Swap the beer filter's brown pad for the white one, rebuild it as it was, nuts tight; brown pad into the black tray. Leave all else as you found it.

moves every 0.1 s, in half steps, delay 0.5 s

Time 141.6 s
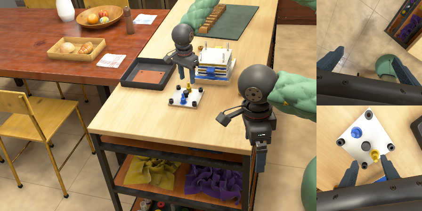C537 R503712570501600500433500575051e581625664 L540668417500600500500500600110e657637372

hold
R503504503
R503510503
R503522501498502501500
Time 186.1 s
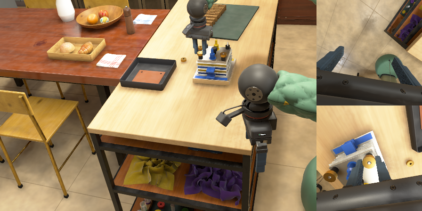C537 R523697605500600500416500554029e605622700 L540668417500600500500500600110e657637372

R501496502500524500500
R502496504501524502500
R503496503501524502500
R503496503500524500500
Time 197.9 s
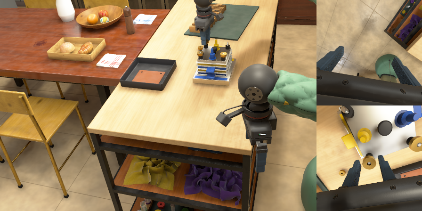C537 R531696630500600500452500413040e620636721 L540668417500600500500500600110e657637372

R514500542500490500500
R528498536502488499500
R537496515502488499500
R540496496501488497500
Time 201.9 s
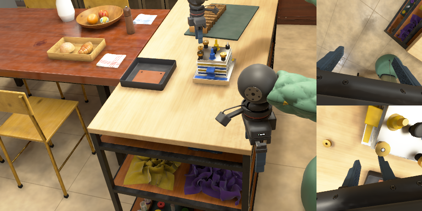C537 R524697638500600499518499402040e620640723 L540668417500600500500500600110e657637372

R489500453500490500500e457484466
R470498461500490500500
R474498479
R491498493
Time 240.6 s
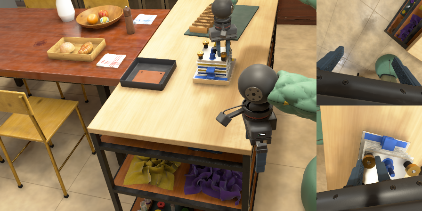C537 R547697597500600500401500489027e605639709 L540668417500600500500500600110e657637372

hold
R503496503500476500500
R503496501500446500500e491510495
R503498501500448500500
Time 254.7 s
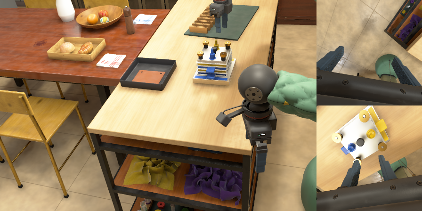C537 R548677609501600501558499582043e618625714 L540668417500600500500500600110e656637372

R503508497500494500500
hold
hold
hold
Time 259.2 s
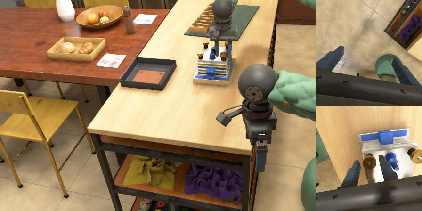C537 R547697597500600501403500524043e604641709 L540668417500600500500500600110e657637372

R503496503505422472500e461510460
R502496504504424468500e461504456
R503498501507442466500e464478446
R503500501514464466500e465454432
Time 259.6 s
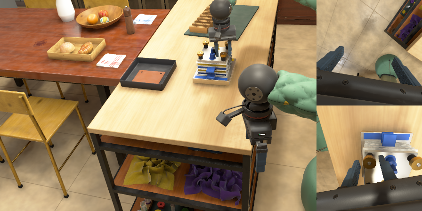C537 R547697597507600506400507499043e600643706 L540668417500600500500500600110e657637372

R503500501517482469500e470444430
R503502503518496475500e476452438
R502500504513500484500e481464451
R502500504507500491500e487476464
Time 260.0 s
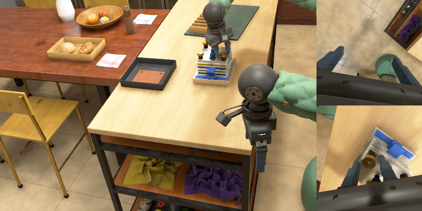C537 R547697597520597516415525454043e596643700 L540668417500600500500500600110e657637372

R502500504503500497500
hold
R503496501
hold
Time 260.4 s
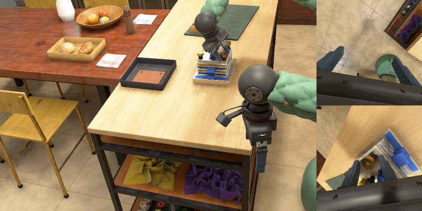C537 R547698597539587531433550446043e591630687 L540668417500600500500500600110e657637372

hold
hold
R503498503
R504498505e496490486
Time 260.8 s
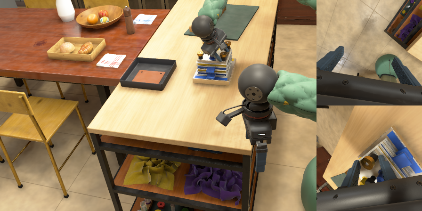C537 R547698597541585533434553447043e590628685 L540668417500600500500500600110e657637372

R507498506e499480483
R506496504e499478483
R506498504500500500500e496488486
R504498505e493498488
hold
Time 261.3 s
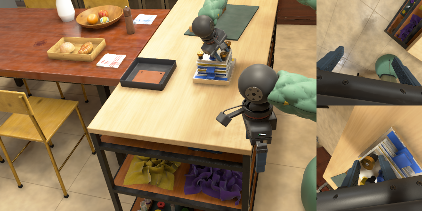C537 R548698597541585533434553447043e591627685 L540668417500600500500500600110e657637372

R503496503
hold
R506498504
hold
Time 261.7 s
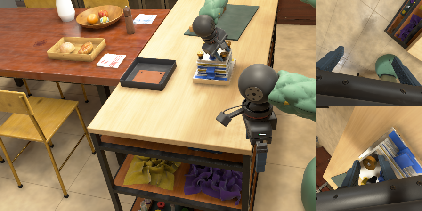C537 R548698598541585533434553447043e592623684 L540668417500600500500500600110e657637372

hold
hold
R500498500
R497496499
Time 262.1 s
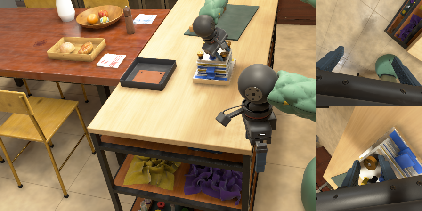C537 R549698598541585533434553447043e593623685 L540668417500600500500500600110e657637372

R497496497
R496496495496500506500
R497494497484500520500
R498490501474496531500
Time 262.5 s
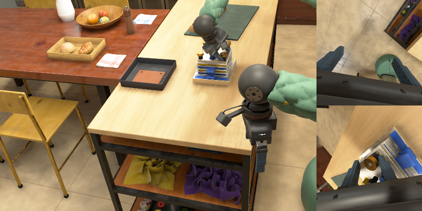C537 R549698598541585533434553447043e592623685 L540668417500600500500500600110e657637372

R502490504465474526500e530518555
R501494502465448515500e520530546
R500498500468428507500
R500502500471418504500e504544529
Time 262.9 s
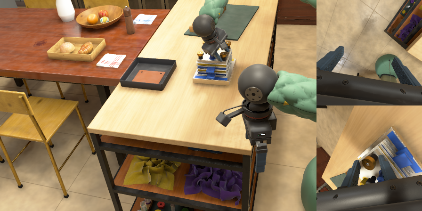C537 R547698597536588530431547444043e594623687 L540668417500600500500500600110e657637372

R501500502474412505500
R503498501477414508500e507536527
R503498501482420508500
R503498501486430508500
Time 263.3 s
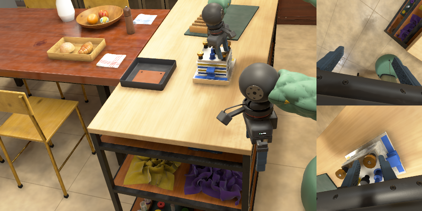C537 R547697597517597515450522416043e600628698 L540668417500600500500500600110e657637372

R501500502488444507500e504524514
R501500502492454508500
R503498501495468504500
R503498501497482503500
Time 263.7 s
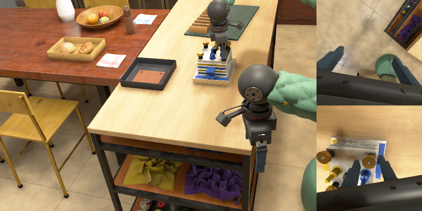C537 R547697597507600506509505401043e603636705 L540668417500600500500500600110e657637372

R501496502499492503500
hold
R503498501
hold
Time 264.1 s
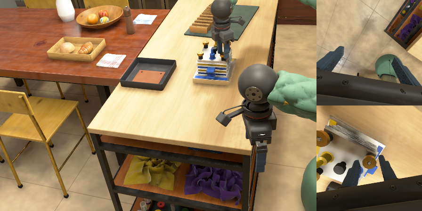C537 R547697597501600501542500409043e605639709 L540668417500600500500500600110e657637372

hold
hold
R502498504500500500460
R502498504500500500460
R501498502500500500460
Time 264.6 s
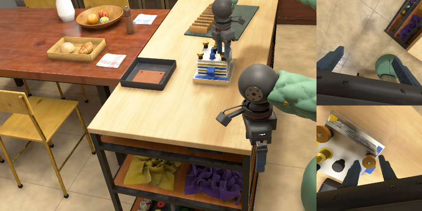C537 R547697597500600500545501411043e605640709 L540668417500600500500500600110e657637372

R501496502500500500472
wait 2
R501496502498526501500
R501496502498570501500e497488493
R502498504500600500500
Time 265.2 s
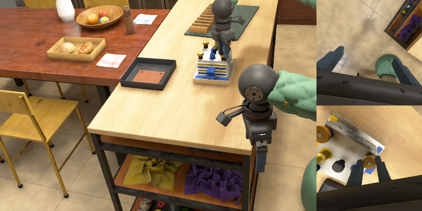C537 R547697597500600501545501411028e605640709 L540668417500600500500500600110e657637372

R501498502500612500500e501476491
R501496502500616500500
R501496502500616500500e499478487
R501496502500614500500
R501496502500612500500e499476487
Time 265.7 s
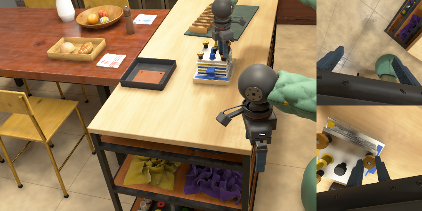C537 R547697597500600500524500403027e605638709 L540668417500600500500500600110e657637372

R501496502500614500500
R501496502500616500500e500472485
R501496502500600500500
R501496502501572502500
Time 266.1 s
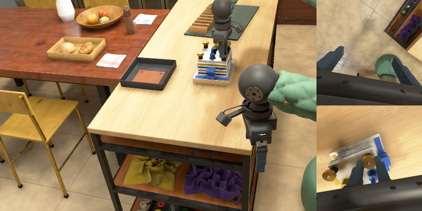C537 R547697597500600500436500423027e607632708 L540668417500600500500500600110e656637372

R500496500501550502500e495486487
R500496500500544500500
R500496500500544500500
R501496502500544500500
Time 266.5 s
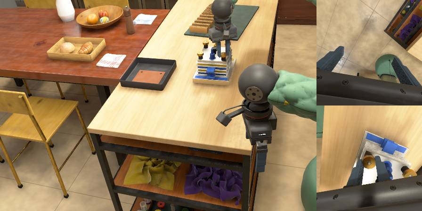C537 R547697597500600500400500495027e609627706 L540668417500600500500500600110e656637372

R501496502500542500500e496486486
R500496500500542500500
R500496500500542500500
R498496501500544500500
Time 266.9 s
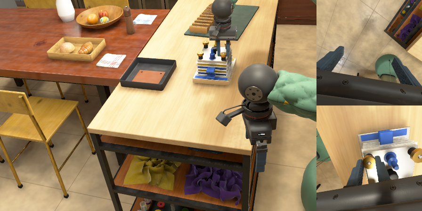C537 R547697597500600500406500534027e609624706 L540668417500600500500500600110e656637372

R498496501500544500500
R498496501500542500500e495486487
R499496503501542502500
R498496501501542502500
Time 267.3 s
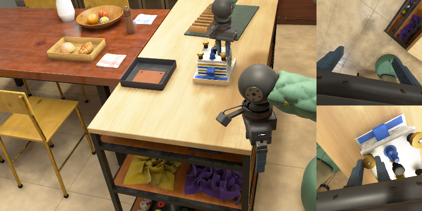C537 R547697597500600500421500561027e610621705 L540668417500600500500500600110e656637372

R499496503501544502500
R498496501501544502500
R499496503501544502500e495486483
R499496503501542502500
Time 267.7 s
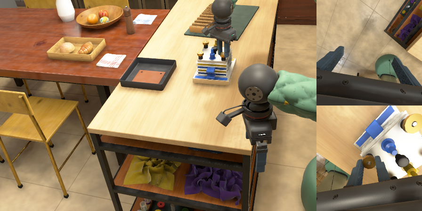C537 R547697597500600500444500583027e611618704 L540668417500600500500500600110e656637372

R499496503501542502500
R499496503501544502500e495484483
R499496503501544502500
R499496503501542502500
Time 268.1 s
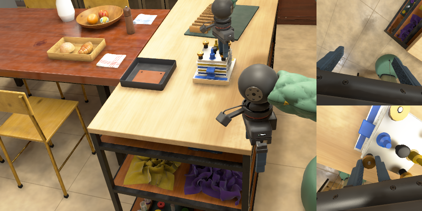C537 R547697597501600500473500596027e612616703 L540668417500600500500500600110e656637372

R499496503501542502500
R499496503501544502500e496482480
R499496503501544502500
R499496503501544502500
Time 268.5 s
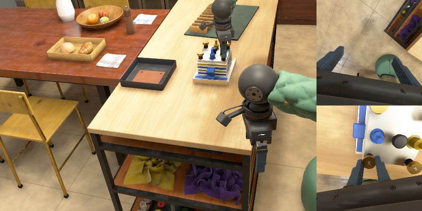C537 R547697597500600500505500600027e613612701 L540668417500600500500500600110e656637372

R499496503500544500500e489500489
R499496503500542500500e484518498
R499496503501542502500
R499496503501544502500
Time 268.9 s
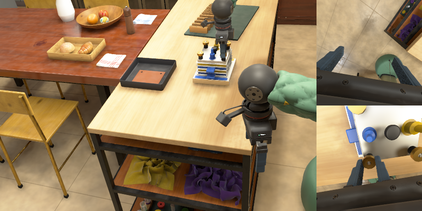C537 R547697597500600500536500593027e614609700 L540668417500600500500500600110e656637372

R499496503503544501500
R499496503503544501500
R499496503500544500500e488504492
R499496503500542500500e484524503
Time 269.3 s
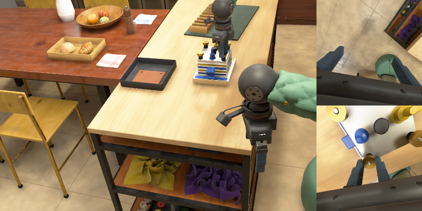C537 R547697597500600499560500580027e614609700 L540668417500600500500500600110e656637372

R500496504500542500500
R500496504500544500500
R499496503500542500500
R499496503500542500500
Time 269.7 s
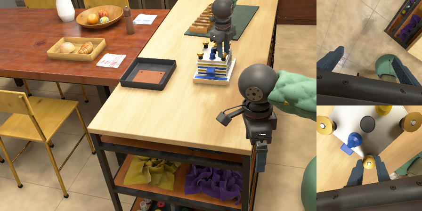C537 R547697597500600500585500553027e614608699 L540668417500600500500500600110e656637372

R499496503500534500500
hold
hold
hold
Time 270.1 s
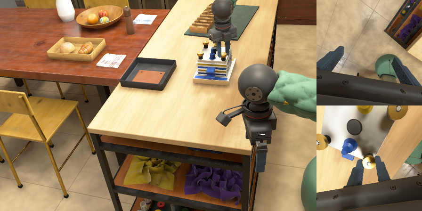C537 R547697597500600500597500524027e614608699 L540668417500600500500500600110e656637372

R501498502
hold
hold
hold
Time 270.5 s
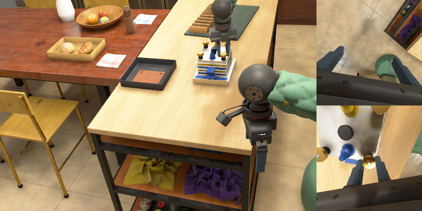C537 R547697597500600500600500505027e615607698 L540668417500600500500500600110e656637372

R503498501500500500500
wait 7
R503498501500500500513
hold
hold
hold
R502496504500496500500
R502496504500464500500
R500496504500424500500
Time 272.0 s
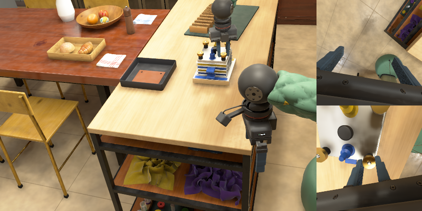C537 R547698597500600500600500505033e615607698 L540668417500600500500500600110e656637372

R500498504500404500500e478538509
R501496502500398500500
R502496499500400500500
R503498501500402500500e481534506
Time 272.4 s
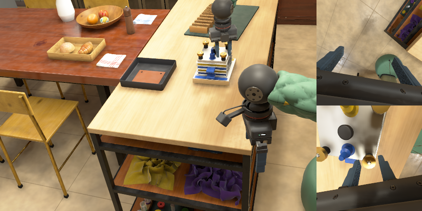C537 R547697596500600500599500515040e614608699 L540668417500600500500500600110e656637372

R502498504498402501500
R503498503498402501500e484532504
R503498501500434500500
R501498502500474500500
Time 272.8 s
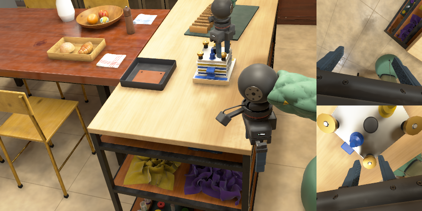C537 R547697597501600500564499577040e612616702 L540668417500600500500500600110e656637372

R501498502
hold
R503498503500500500460
hold
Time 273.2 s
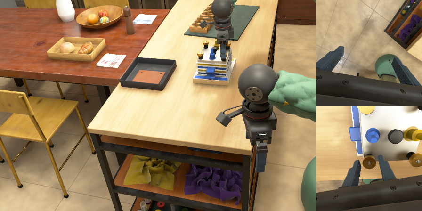C537 R547697597500600500509500600040e611620704 L540668417500600500500500600110e657637372

hold
hold
R501496502501504502500
R501496502501518502500
R501496502500532500500
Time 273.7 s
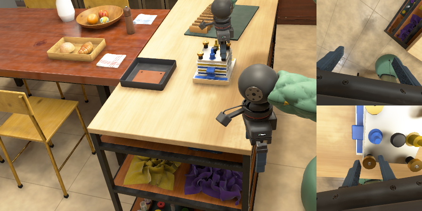C537 R547697597501600500504500600037e610621704 L540668417500600500500500600110e657637372

R503496501500530500500
R503496501500522500500
R503496501500518500500
R503496501500516500500
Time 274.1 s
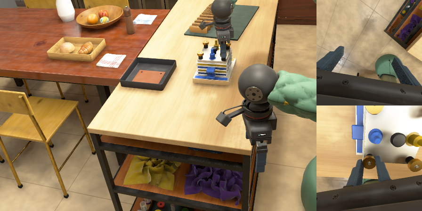C537 R547697597500600500506500600028e610621704 L540668417500600500500500600110e656637372

R501496502500516500500
R503498501500498500500
hold
hold
